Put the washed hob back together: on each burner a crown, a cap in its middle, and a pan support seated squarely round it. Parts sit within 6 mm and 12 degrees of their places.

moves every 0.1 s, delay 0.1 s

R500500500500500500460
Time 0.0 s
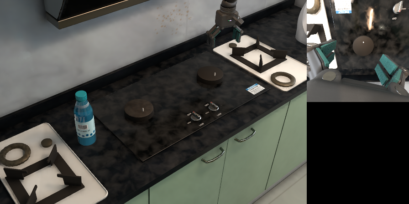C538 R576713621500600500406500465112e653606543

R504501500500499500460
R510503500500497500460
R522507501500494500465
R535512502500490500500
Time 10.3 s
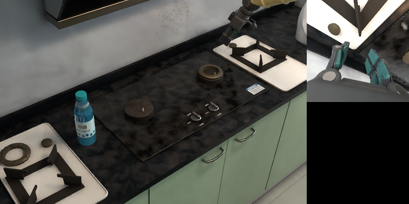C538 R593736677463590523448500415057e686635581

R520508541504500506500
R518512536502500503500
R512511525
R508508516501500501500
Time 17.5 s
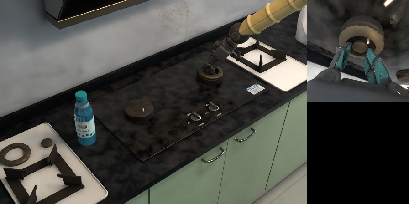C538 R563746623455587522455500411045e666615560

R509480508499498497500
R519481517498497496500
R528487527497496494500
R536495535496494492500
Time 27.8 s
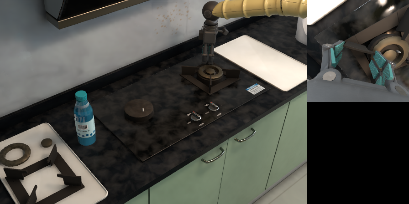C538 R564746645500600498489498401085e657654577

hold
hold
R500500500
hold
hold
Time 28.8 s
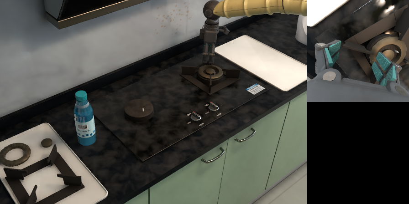C538 R566743644500600498485498401096e661647576

R540486476500516500500
R545489473499518500500e541454493
R546492472499518500500e539458491
R543493474499517500500e533463489
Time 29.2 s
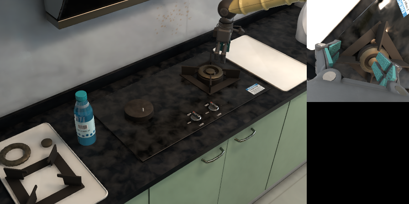C538 R584738634499600499462499408096e677626573

R532494480499513500500e523473490
R520496487499509499500e514484494
R509499494e506494498
Re501499500
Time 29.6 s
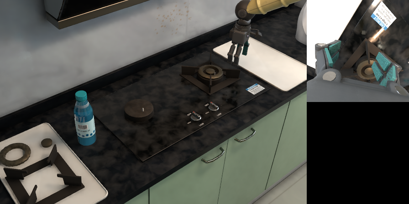C538 R596736626499600499446499416096e685618570

hold
R500500500500500500500
R500500500
hold
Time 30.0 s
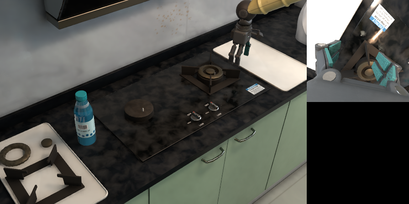C538 R597736626499600499446498416096e685618570

B500500505
B500500514
B500500524
R498500499 B500500534
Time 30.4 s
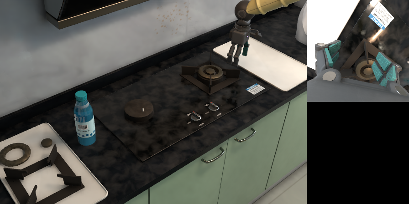C538 R591736624499600498448498414096e679618571

R498500499 B500500543
B500500552
R499500499 B500500559
R498499499 B500500566
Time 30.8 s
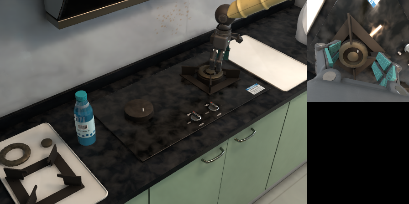C538 R565736611499600498461498408096e658618571

B500500571
B500500575
B500500578
R500500499 B500500580
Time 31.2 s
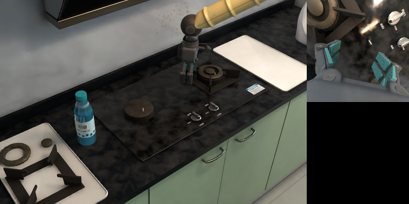C538 R528736584500600498482498402096e626618564

B500500581
B500500580
B500500577
B500500574
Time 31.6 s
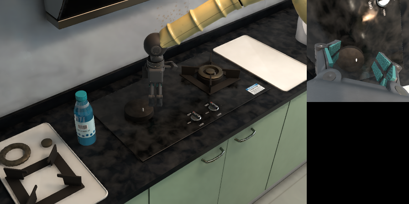C538 R495736545500600498506498400096e596618550

B500500569
B500500563
B500500556
R501499501 B500500548
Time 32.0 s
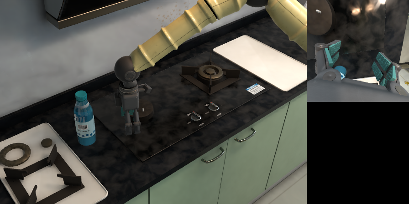C538 R476736507501600499526498404096e574618533

B500500540
R500500501 B500500531
R500500501 B500500521
B500500510
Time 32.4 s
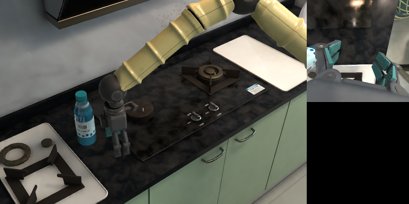C538 R469736485501600499537499407096e565618523

R501499502 B504500507
B515500514
B528501527
R497504498 B540501538
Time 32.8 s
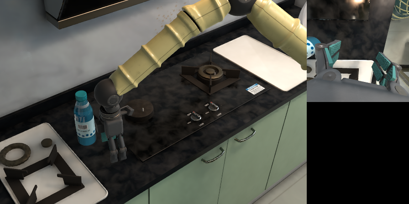C538 R463735479500600498541498409096e555618520

R498503497 B548502545
B552502550
B551502549
B546502544
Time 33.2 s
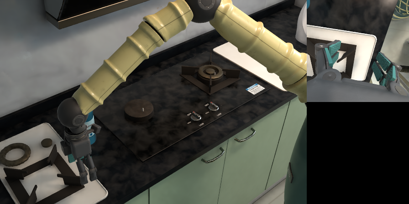C538 R437736453501600499553498415096e522618506

B537501535
B525501523
hold
R502497502
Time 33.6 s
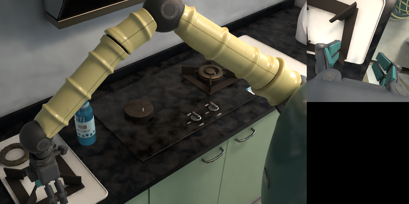C538 R423737433502600499561498421096e506618497

hold
hold
hold
hold
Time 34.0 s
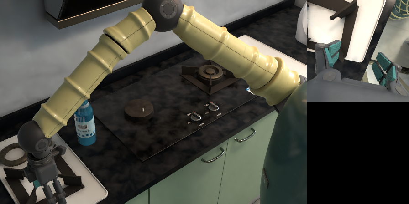C538 R423736434501600499561498420096e506618498

hold
hold
hold
R497500505500503500461
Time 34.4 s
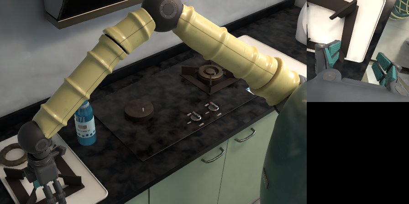C538 R423736434501600499561498420096e506618498

R493499512500506500500
R487500523500510500500
R481501532500514500500
R478501536500517500500
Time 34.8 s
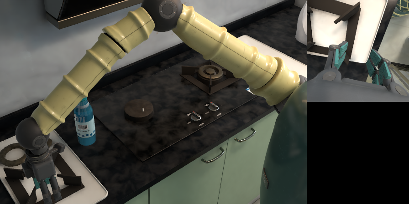C538 R419736442501600499551498414057e506619500

R477500538501519501500
R478500539501519501500e496508511
R477501539500518500500
R477502540500518500500
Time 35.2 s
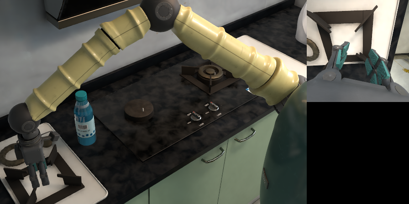C538 R409736458500600499525499403057e504623505

R476501539501519500500
R477499538501519501500
R477500537501518501500
R477501539501518500500
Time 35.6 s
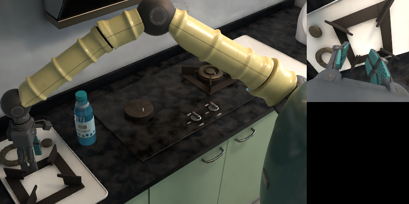C538 R398737475500600499497499400057e501628508

R477502539501518500500
R477503538501517501500
R477504538501515501500e490523510
R477510538500510500500
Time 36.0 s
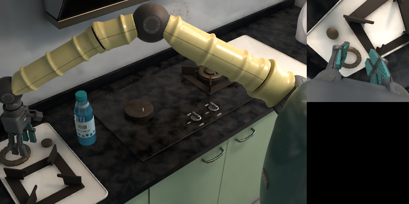C538 R387738492500600500471500404057e497637511

R479516536500506500500
R485515527
R491509516
R496503507
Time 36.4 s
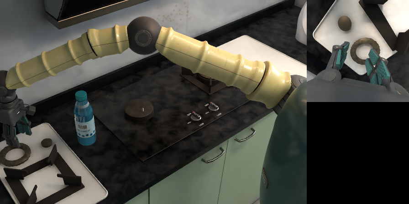C538 R379743505501600499463500407057e493649514

hold
hold
hold
hold
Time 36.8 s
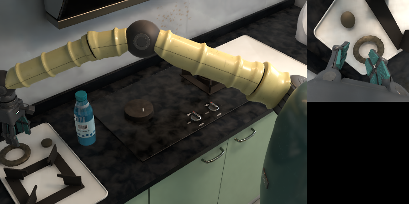C538 R378744506500600500463500407057e493649514

hold
R500504499
R500510500
R500518500
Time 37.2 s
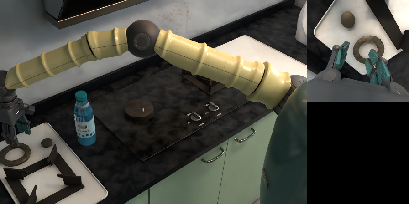C538 R378745506500600500463500407057e492650514

R500523500
R501520500
R501513500
hold
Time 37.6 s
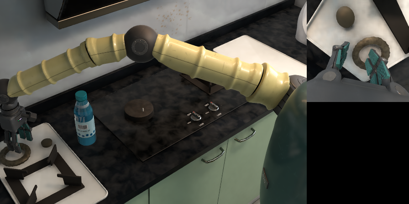C538 R378754507500600500463500407057e491654514

R500501500
hold
hold
R500499499500500500460
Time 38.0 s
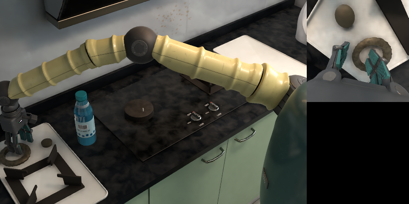C538 R378755507500600500463500407057e491655514

hold
hold
R501500500
hold
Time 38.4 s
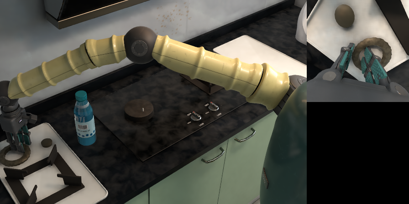C538 R378755507500600500463500407030e491654514

hold
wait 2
R500493500
R500483500
R501467499
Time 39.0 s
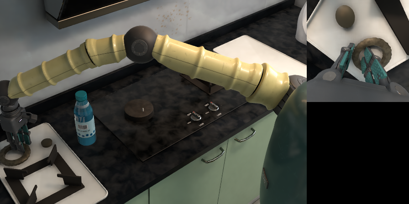C538 R378752507500600500463500407030e491653514

R505456497
R516460493
R527473489e520458509
R539486486e524455511
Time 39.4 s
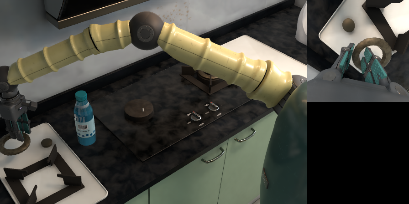C538 R385737504500600500463500407030e498638516

R547494483e526454508
R552497480e526456505
R552498480e526460503
R552498480e525465501
